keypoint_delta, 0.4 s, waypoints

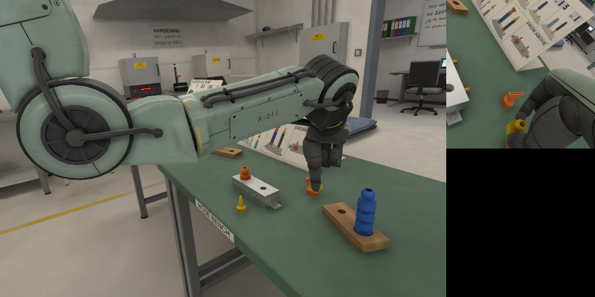R 196 272 513, 1 100 0, 44 0 90, 8, tips 20 39 148, 21 77 150, 8 54 76, -14 52 68. Camera 1200, -3 33 94, 100 8 0

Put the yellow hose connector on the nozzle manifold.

R448490535510500506485500496t502517494i502482495m500500500r500500500
